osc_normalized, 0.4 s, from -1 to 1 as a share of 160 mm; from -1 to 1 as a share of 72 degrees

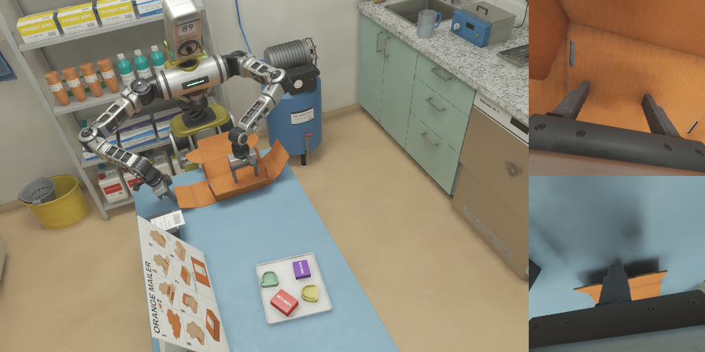R 450 -251 24, 2 34 -94, -100 6 0, 0. L 464 54 15, 0 0 -100, -5 -100 0, 80. Base. Camera 1748 -255 1165, -72 22 -66, 38 92 -11

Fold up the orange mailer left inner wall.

[0.010, 0.202, 0.242, 0.036, -0.003, 0.002, 0.99, 0.000, 0.000, 0.000, 0.000, 0.000, 0.000, -0.45, 0.000, 0.001, 0.001]
